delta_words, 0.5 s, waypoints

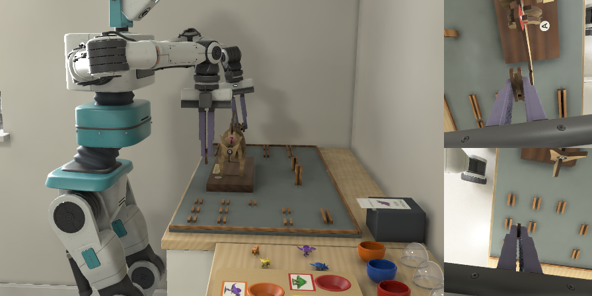R -38 301 1389, 0 100 -1, 100 0 -7, 5. L 74 323 1936, 16 99 -1, -98 16 7, 18. Base. Camera 466, 0 20 98, 100 -1 0

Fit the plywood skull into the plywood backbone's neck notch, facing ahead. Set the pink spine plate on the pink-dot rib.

R right 32 up 45 away 104 tipaway 1 close 5 L left 26 down 14 away 4 tipaway 0 close 18 B500500500
